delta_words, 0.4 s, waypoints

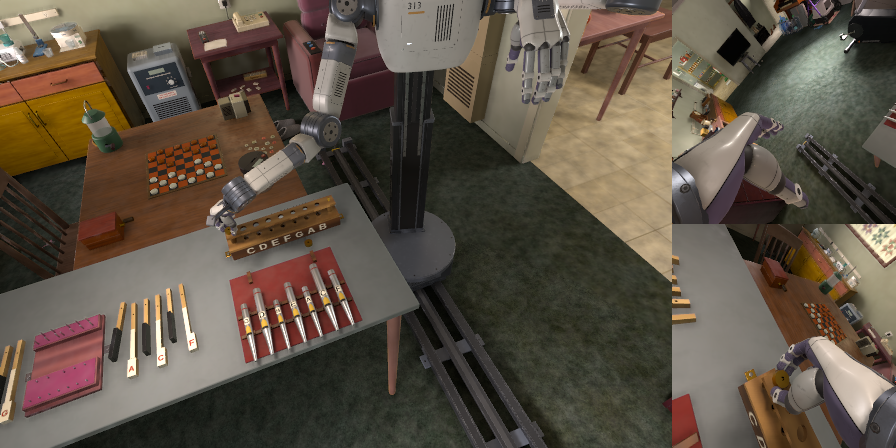R -428 905 825, 0 100 0, -83 0 56, 25, tips 16 28 124, 23 69 125, 5 67 125, -10 41 59, -22 41 54. L 307 400 695, 0 100 0, -1 0 100, 96, tips 15 12 123, 21 -106 124, 4 -106 125, -13 -107 122, -28 -104 102. Base. Camera 1816, -7 74 67, 100 10 0

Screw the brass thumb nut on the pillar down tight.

R away 2 ccw 51 open 11t499494500i500503500m501505500r500499506l500500503 L away 1 tipaway 0
